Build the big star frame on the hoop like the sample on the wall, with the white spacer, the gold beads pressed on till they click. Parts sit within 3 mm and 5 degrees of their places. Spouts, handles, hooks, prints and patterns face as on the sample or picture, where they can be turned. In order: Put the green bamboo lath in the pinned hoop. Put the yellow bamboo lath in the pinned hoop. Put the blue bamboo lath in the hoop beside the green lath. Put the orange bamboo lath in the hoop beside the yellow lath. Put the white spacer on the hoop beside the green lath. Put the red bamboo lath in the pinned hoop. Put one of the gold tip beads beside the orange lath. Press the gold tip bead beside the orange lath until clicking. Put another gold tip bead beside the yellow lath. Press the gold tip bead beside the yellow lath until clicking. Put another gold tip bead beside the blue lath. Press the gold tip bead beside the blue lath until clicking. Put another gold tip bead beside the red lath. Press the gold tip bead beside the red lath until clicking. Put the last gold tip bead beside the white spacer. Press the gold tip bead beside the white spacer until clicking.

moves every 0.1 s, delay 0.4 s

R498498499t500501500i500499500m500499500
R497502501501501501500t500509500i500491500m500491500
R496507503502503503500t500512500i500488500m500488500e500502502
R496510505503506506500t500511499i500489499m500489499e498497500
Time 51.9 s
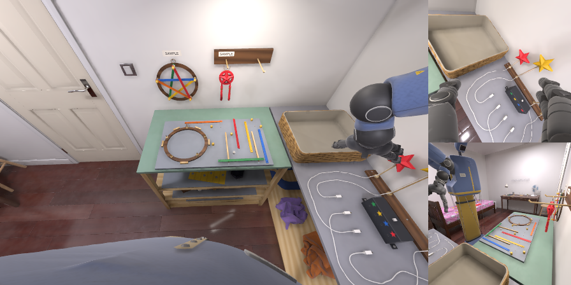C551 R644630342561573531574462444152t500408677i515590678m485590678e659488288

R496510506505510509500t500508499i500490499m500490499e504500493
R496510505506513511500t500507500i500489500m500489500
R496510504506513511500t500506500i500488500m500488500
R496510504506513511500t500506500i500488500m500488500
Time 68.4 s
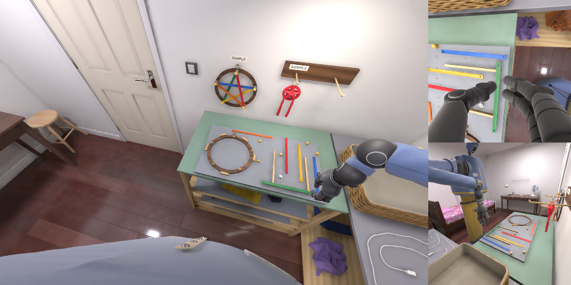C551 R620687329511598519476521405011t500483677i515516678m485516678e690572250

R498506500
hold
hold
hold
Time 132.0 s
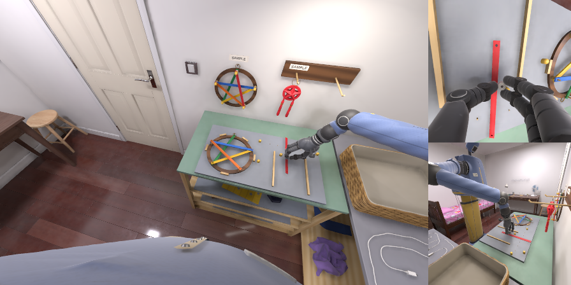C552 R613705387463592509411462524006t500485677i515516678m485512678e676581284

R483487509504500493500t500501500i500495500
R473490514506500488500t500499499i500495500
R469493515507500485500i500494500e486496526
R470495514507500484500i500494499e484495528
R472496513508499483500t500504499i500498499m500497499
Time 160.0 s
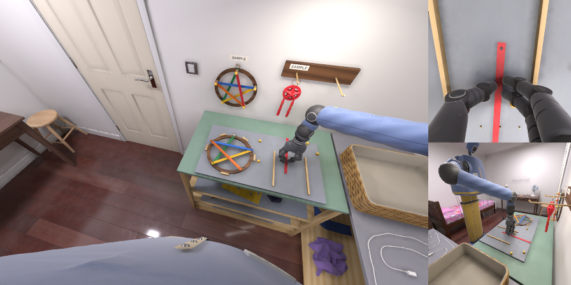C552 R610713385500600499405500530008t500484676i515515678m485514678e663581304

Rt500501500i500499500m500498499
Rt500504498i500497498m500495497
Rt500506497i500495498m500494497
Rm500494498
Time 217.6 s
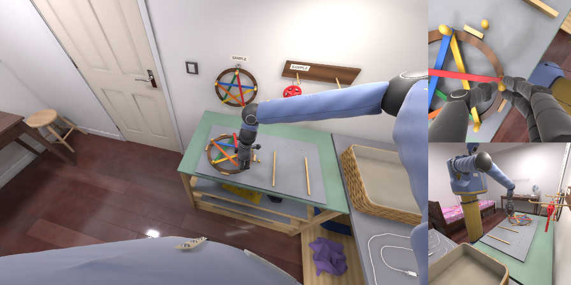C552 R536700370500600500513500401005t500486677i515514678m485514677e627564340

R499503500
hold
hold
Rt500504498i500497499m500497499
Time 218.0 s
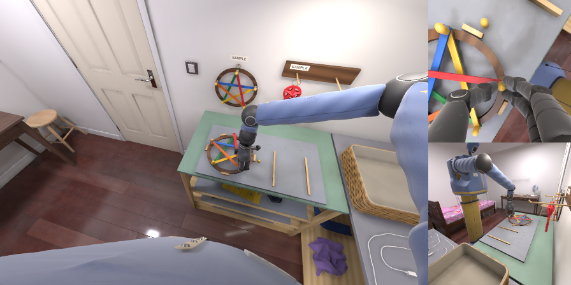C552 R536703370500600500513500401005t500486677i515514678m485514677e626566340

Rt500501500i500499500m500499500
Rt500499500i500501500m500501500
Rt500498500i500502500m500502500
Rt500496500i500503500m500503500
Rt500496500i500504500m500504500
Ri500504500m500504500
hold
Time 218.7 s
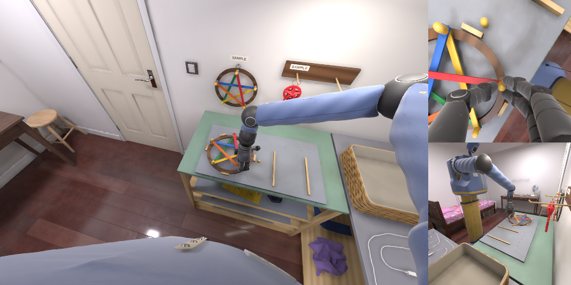C552 R536703370500600500513500401007t500485677i515515678m485515678e626567340

R498498499t500498500i500501500m500499500
R499492498501500500500m500499500
R499487497503500500500
R500487492509500501500m500500501
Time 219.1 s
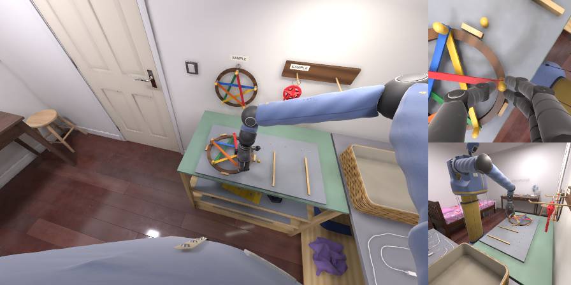C552 R536703370500600500513500401015t500481677i515519678m485519677e626567340

R501491486514500502500m500501501
R502496483516500502500
R501500483515500502500
R500506489510500501500
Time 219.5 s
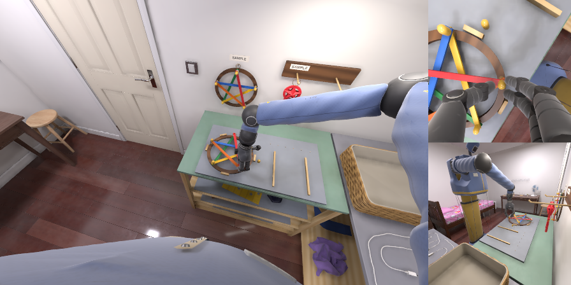C552 R536700369500600502513502401017t500480677i515520678m485519677e627565339

R499511496505500500500
R498514499e501510498
R499515498
R500517498
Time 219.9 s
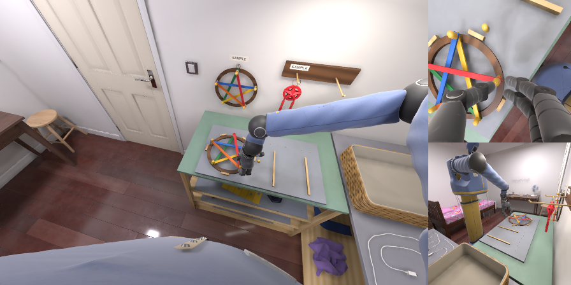C551 R537699364497597523513523404017t500479677i515520678m485519678e636567334

R500520497
R500520498
R500519498
Rt500502503
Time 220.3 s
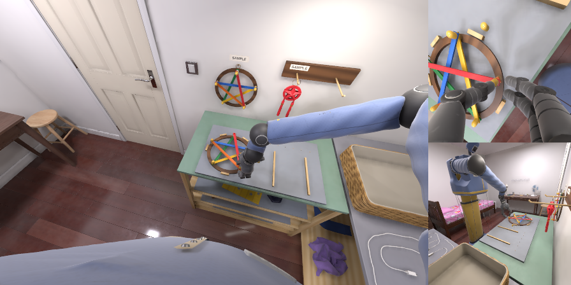C551 R537702364497596529512529405018t500479676i515520678m485519678e637570333

hold
Rt500502504
hold
R500518497t500498503m500498500
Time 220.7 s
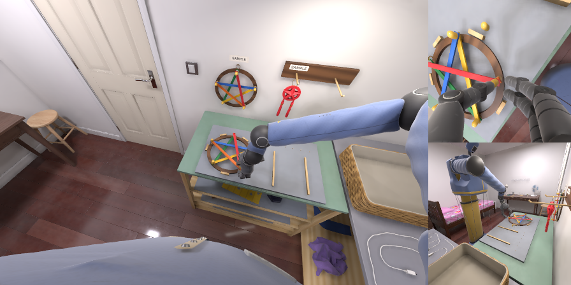C551 R537702365496595531512532406018t500478674i515520678m485519678e637571334

R500513497t500499502m500501500
R500504498494500499500
R500491499492500499500t500500502
R502479501490500499500e496476505
R508476508487500498500t500500501e497472505
R516479514485501497500
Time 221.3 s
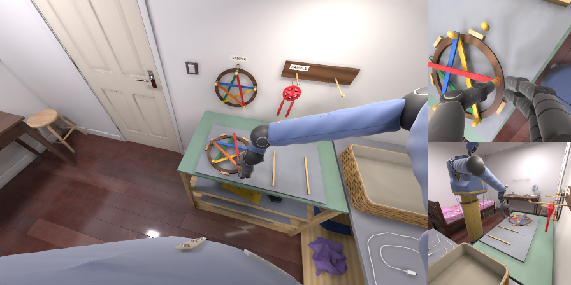C551 R537702365496595531512532406018t500478676i515520678m485519678e638571333

R528490521489502498500t500500499
R537500528496502499500
R541508530500502499500
R540512529500502499500
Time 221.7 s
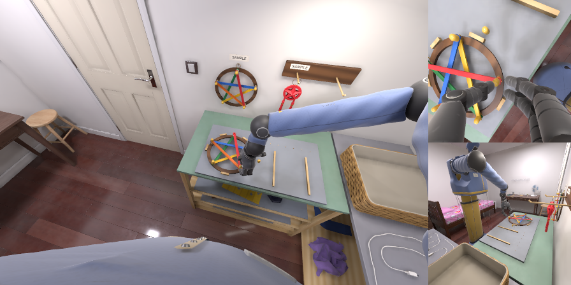C552 R539695365497598520513520403019t500478677i515520678m485520678e636562333

R536516527496502499500e506505495
R530517524492502500500e497506502
R517516516493501500500
R508514506496501500500
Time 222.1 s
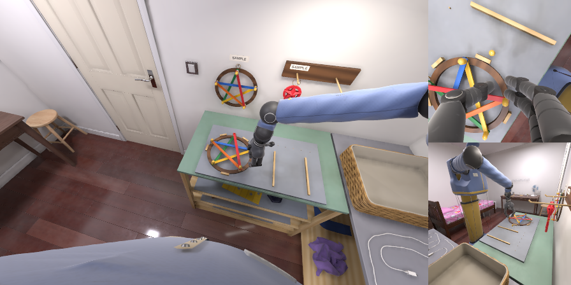C552 R554695376500599510510510401019t500478677i515520678m485520678e642560330

R502507500
R500501499500500499500
hold
hold
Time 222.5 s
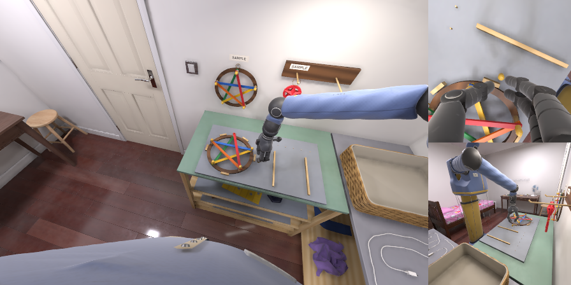C552 R566702386500600501508501400019t500478677i515520678m485520678e642562329

R499499500500500500500
hold
R499501499
R498505499
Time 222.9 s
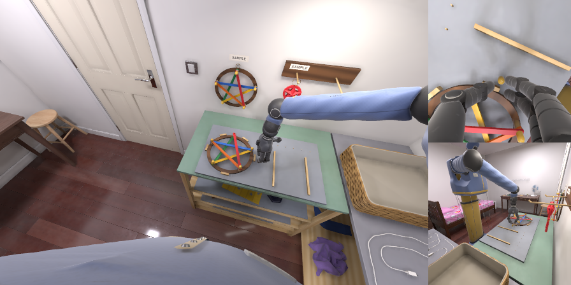C552 R567705386500600500507500400019t500478677i515520678m485520678e641563330

R499510499
R499514499
R498515499
R498512500
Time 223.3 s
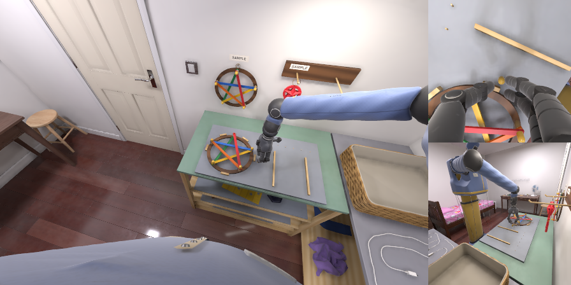C552 R567705386500600500507500400019t500478677i515520678m485520678e641563330

R499507500
hold
hold
hold
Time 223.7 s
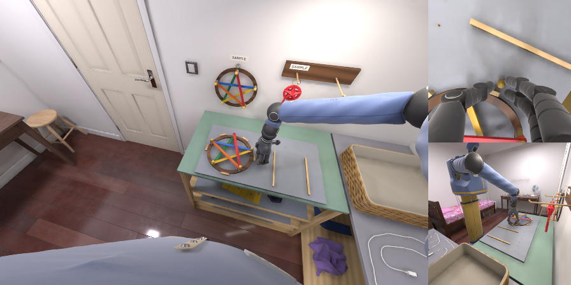C552 R567711386500600499507499400019t500478677i515520678m485520678e640568330

Rt500505500i500496500m500494500
hold
Rt500505500i500496500m500494500
Rt500505500i500495500m500494499
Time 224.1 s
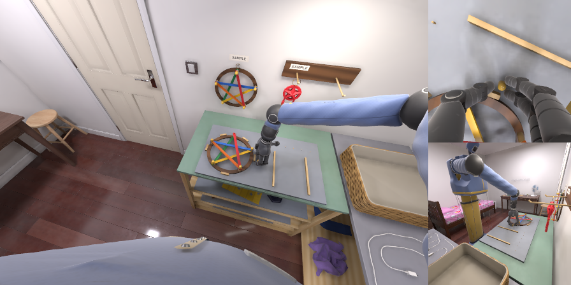C552 R567713386500600500507500400019t500478677i515520678m485520678e639569330

Rt500505500m500494499
Rt500499500i500499500m500498500
Rt500503498i500498499m500498499
Rt500506497i500496498m500497498
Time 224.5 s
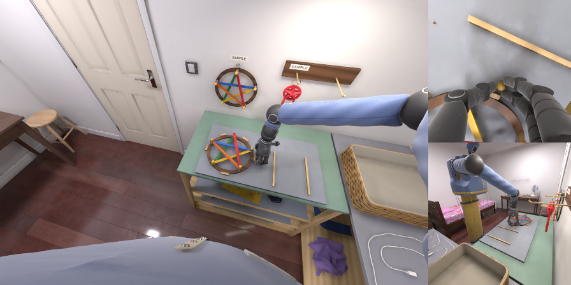C552 R567713386500600500507500400009t500483677i515516678m485515678e639569330

hold
Rm500496499
hold
hold
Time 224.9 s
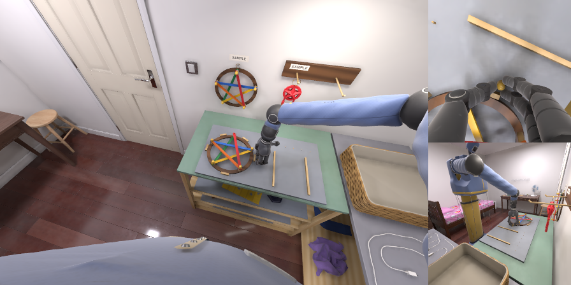C552 R567713386500600500507500400007t500484677i515514678m485512678e639569330

hold
hold
R499495499
R499489499
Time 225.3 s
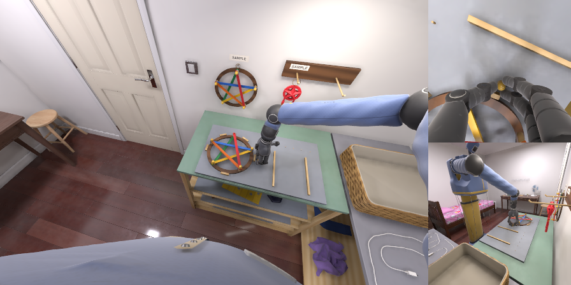C552 R567713386500600500507500400005t500485676i515514678m485512678e639569330

R499481500501500500500
R498475500502500500500
R496470503506500499500e509482495
R492468508511500499500e508482495
R485472517514499499500e505488497
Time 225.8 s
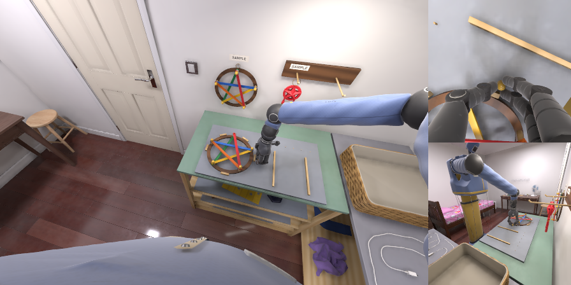C552 R567711386500600500507500400005t500485676i515514678m485512678e640568330

R477482528516499500500e496497503
R471491537514499500500e486504511
R468495542509499501500e477506517
R467498545e469506522
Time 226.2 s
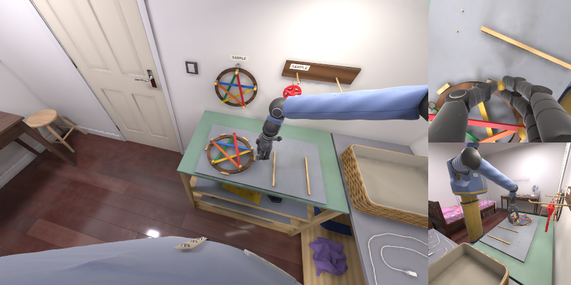C552 R566699388501600509507509401005t500485676i515514678m485512678e643560328

R466499545501499501500e463508524
R467500544495499501500e455507527
R470500542488499500500
R472499539485499499500
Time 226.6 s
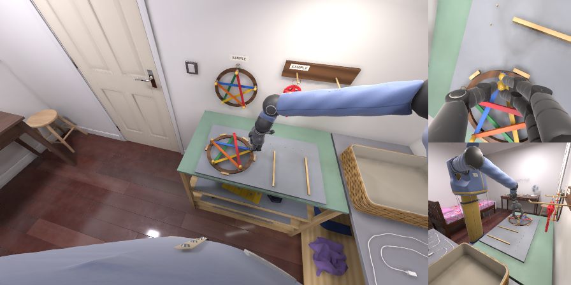C552 R555694403500596527509527404005t500485676i515514678m485512678e637560333

R475501534486500499500
R479503529488500499500
R485506519492500499500
R491508510497500499500
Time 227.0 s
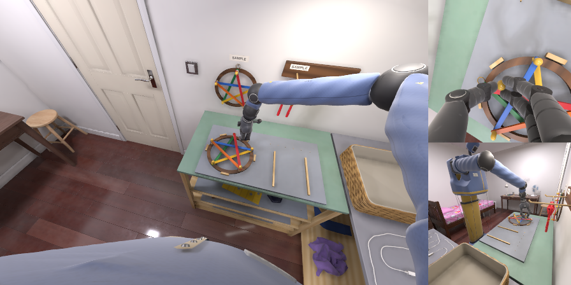C552 R541695423499598519510519402005t500485676i515514678m485512678e617562345

R497505503
R499500500
hold
hold
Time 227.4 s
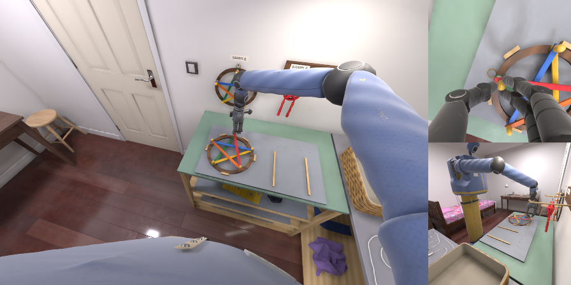C552 R533698434499600500511500401005t500485676i515514678m485512678e592566354

R499501499
R499503499
R500504499
R500504499
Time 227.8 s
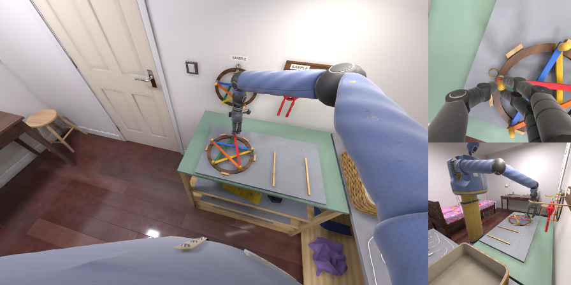C552 R532699435500600500511500401005t500485676i515514678m485512678e589567354

R499506499
R498506499
R499504499
R499500499
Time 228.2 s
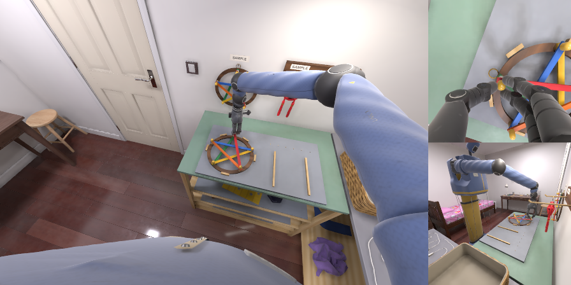C552 R533701435500600500511500401005t500485676i515514678m485512678e589568354

hold
hold
Rt500504499m500498499
Rt500501500i500499500m500499500
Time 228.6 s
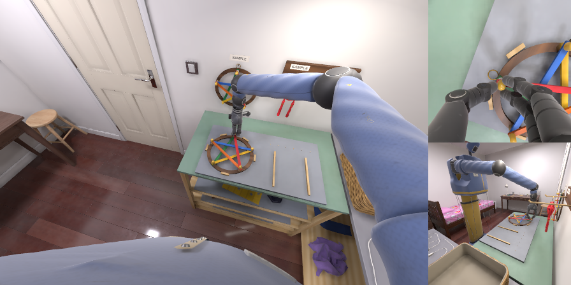C552 R533703436500600500511500401005t500485676i515514678m485512678e588570354

Rt500499500i500501500m500501500
Rt500498500i500502500m500502500
Rt500497500i500504500m500504500
Rt500496500i500504500m500504500
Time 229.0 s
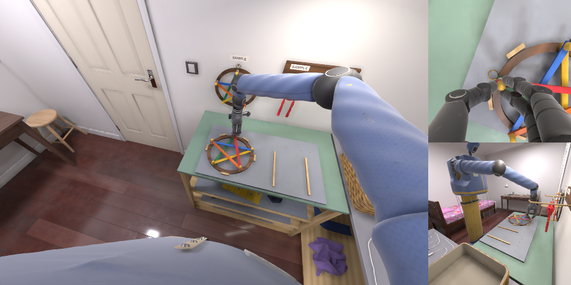C552 R533703435500600500511500401005t500485676i515514678m485512678e589570354

Rt500498500i500504500m500504500
Rt500499500i500501500m500505500
R499498499t500499500
R499493499501500500500m500502500
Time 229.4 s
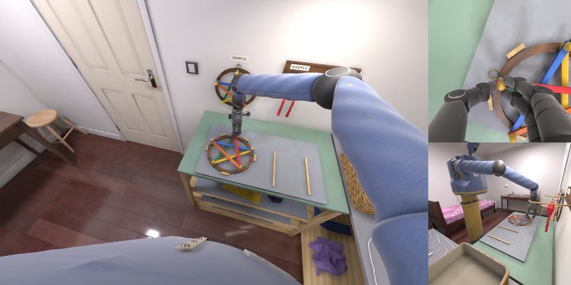C552 R533703435500600500511500401010t500483677i515516678m485513678e589570354

R499488497503500500500
R501488492509500501500
R502492487514500501500
R503495484516500502500i500501500
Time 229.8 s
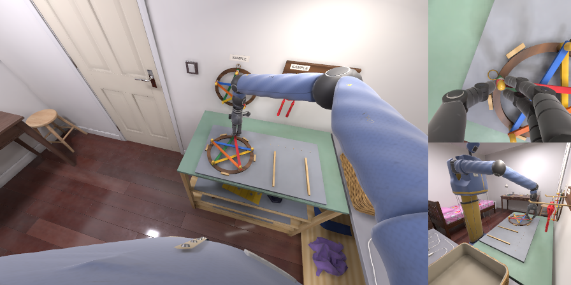C552 R533703435500600500511500401016t500480677i515519678m485519678e589570354

R502499484515500502500
R500506490510500502500
R498512496
R498514499501500500500
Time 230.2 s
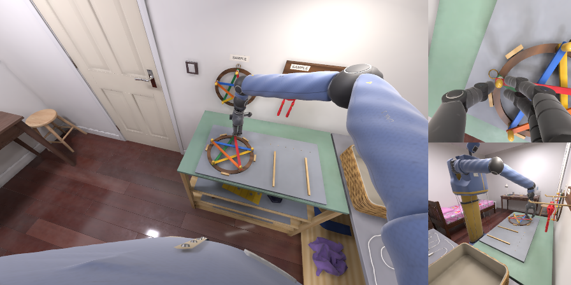C552 R533699433499599512511512401017t500479677i515519678m485519678e601566351

R499515498e494509502
R500518497
R500521497
R501521497
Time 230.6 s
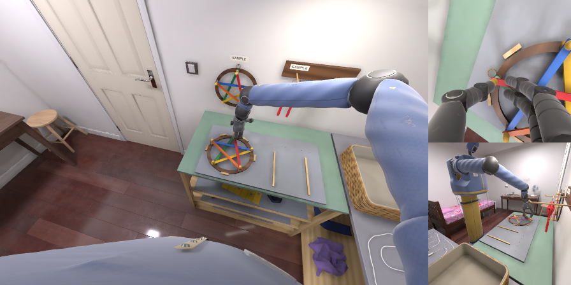C552 R533701430497596527510528404018t500479677i515520678m485519678e611568347

Rt500501502
Rt500501503
Rt500501504
hold
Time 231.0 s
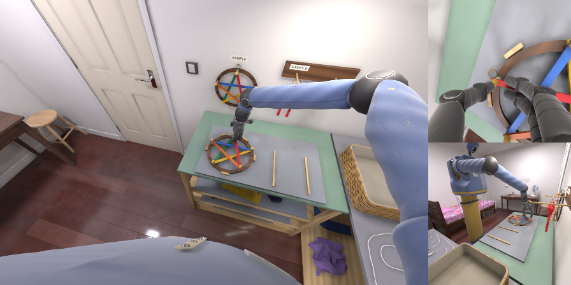C551 R533702431497595530510531405018t500479675i515520678m485519678e612569348

Rt500500504
R500519496t500493504i500506500m500506500
R500513497t500482504i500514500m500514500
R501504496t500470503i500521500m500522500
R503487494t500462502i500522500m500522500
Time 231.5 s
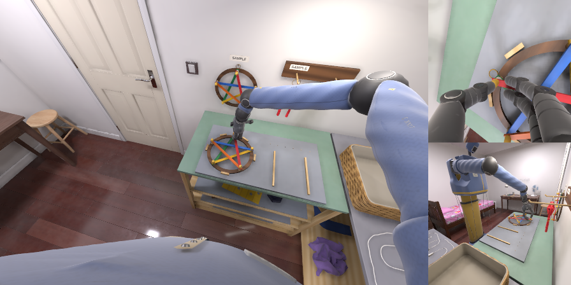C551 R534702432497595532510532406017t500480675i515520678m485519678e613569348

R507470491t500464499m500521500
R514463477498500499500t500493498m500513500
R523469463499500498500t500507499m500504500
R528478456t500512500m500499500e536481481
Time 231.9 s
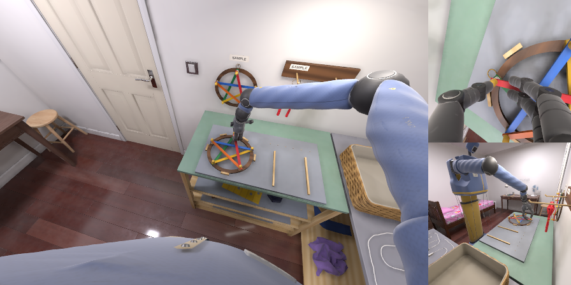C551 R534702430497595530510530405037t500471677i515531678m485529678e613568348

R531483455499500498500
R531485456499500498500
R530486456499500498500
R530485456499500498500
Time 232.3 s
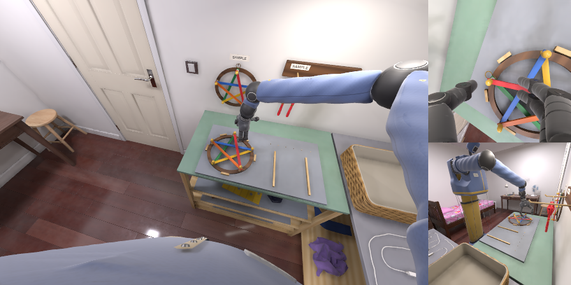C552 R540690420498596528510528405080t500445677i515546678m485548678e623559342

R530484455499501498500e533486473
R530484454499501498500e532485472
R531484455499500498500e532486470
R530485457499500498500
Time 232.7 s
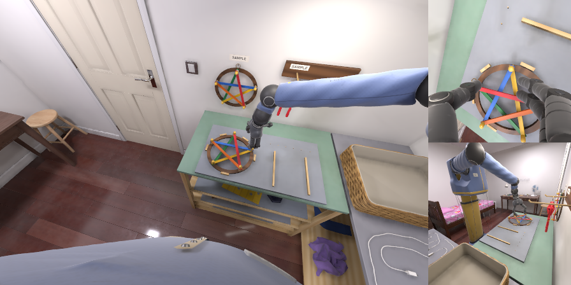C552 R553683402500596529511529405072t500452677i515546678m485547678e639552332

R527487461
R520490470
R512493481499500499500
R505496491
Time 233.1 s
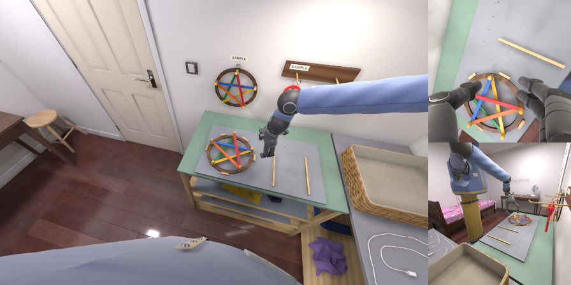C552 R567677383503596529511528405072t500452677i515546678m485547678e653546320

hold
hold
hold
R499499498
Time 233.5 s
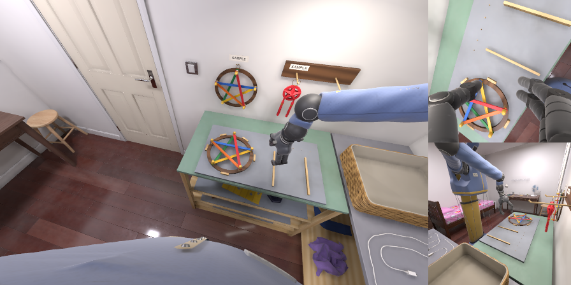C551 R576672370503596529511528405072t500452677i515546678m485547678e662543310

hold
hold
hold
hold
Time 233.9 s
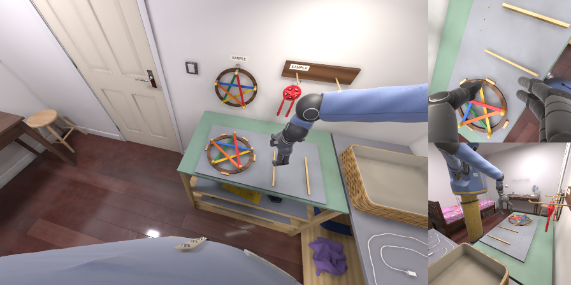C552 R576672370504596528511527405072t500452677i515546678m485547678e663543309

hold
hold
hold
hold
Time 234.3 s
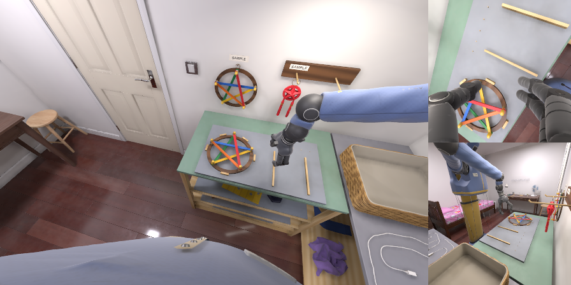C551 R576672370504596528511527405072t500452677i515546678m485547678e663543309

hold
hold
hold
hold
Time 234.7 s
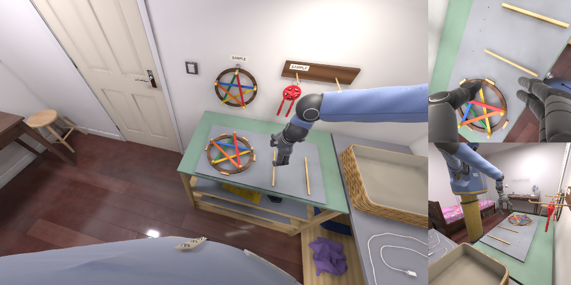C551 R576672369504596528511527405072t500452677i515546678m485547678e663543309

done
